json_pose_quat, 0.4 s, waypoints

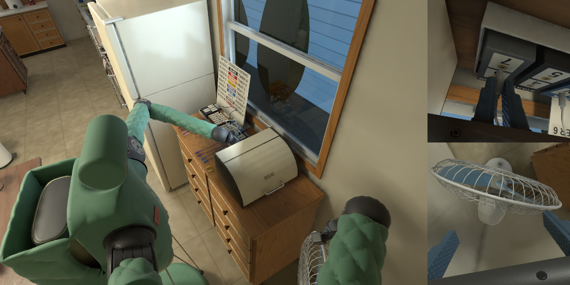R 621 -394 429, 0 0 -100, 0 100 0, 110. L 674 469 84, 69 21 -69, -29 96 0, 10. Base. Camera 279 -584 1142, 15 72 -68, 95 -29 -9
{"right": {"position": [0.621, -0.394, 0.429], "rotation": [0.001, 0.000, -1.000, 0.000], "gripper": 0.110}, "left": {"position": [0.674, 0.469, 0.084], "rotation": [0.390, -0.136, 0.909, 0.056], "gripper": 0.010}, "base": [0.000, 0.000, 0.000]}

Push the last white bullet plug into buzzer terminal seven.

{"left": {"position": [0.673, 0.470, 0.073], "rotation": [0.393, -0.137, 0.908, 0.054], "gripper": 0.000}}
